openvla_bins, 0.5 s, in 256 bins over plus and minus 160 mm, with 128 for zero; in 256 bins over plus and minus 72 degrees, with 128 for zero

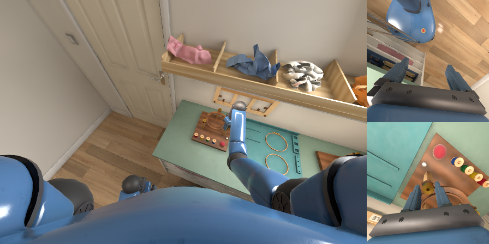R 322 38 893, 0 55 84, -93 31 -20, 36. L -212 381 693, 0 55 84, -100 0 0, 94. Base. Camera 1735, 0 -55 -84

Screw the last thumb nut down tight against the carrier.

128 128 129 128 72 43 97 128 128 128 128 128 128 255 128 128 128
